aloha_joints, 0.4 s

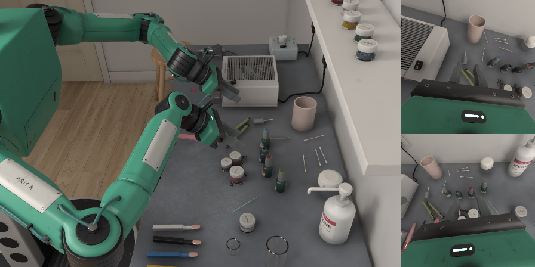R joints 74 29 -81 109 -151 73 -112, 675 -32 154, 76 20 -62, 25 -97 0, 42. L joints 62 44 -70 115 -156 83 72, 667 206 132, 77 10 -64, 12 -99 -2, 30. Torso joints 543. Camera 672 -815 842, -9 76 -65, 100 8 -6
[1.091, 0.768, -1.225, 2.011, -2.727, 1.447, 1.262, 0.27, 1.283, 0.514, -1.411, 1.899, -2.628, 1.266, -1.947, 0.38, 0.543]

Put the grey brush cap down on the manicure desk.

done
